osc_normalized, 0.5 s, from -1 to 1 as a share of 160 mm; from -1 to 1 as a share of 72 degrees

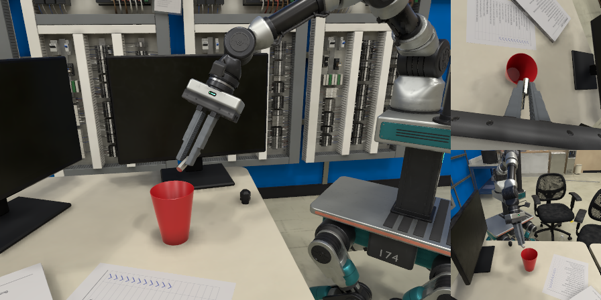R 359 683 176, 18 48 -86, 92 22 32, 14. Camera -125 1160 416, 59 -75 -31, -79 -61 -1

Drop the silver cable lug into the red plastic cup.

[-0.015, 0.259, -0.023, -0.163, -0.172, 0.282, 1.00]
